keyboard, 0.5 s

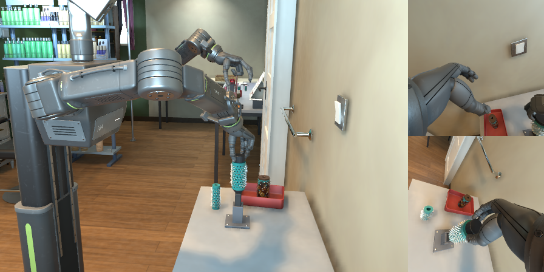R 111 345 1062, -1 100 -2, 69 2 72, 33, tips 11 16 104, 20 62 105, 5 62 105, -8 33 51, -18 34 46. L 121 122 1223, 27 88 -39, -96 24 -12, 64, tips 13 -1 104, 19 -78 105, 6 -78 105, -8 -34 55, -18 -33 50. Base. Camera 573, 0 25 97, 100 -1 0

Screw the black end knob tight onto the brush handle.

R> s1 q46 x5 thumb 2 2 0 index 0 -3 0 middle 1 -4 0 ring 0 0 4 little 0 -1 4 L> x1
